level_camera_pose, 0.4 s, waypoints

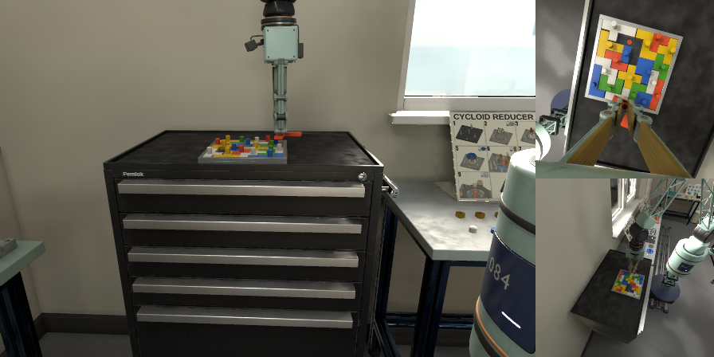R 34 149 935, 2 100 0, -6 0 100, 11. Base. Camera 232, 0 31 95, 100 0 0
R508537484502600500494500600011 B500500500

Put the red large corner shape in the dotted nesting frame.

R482537481500600500484500599000
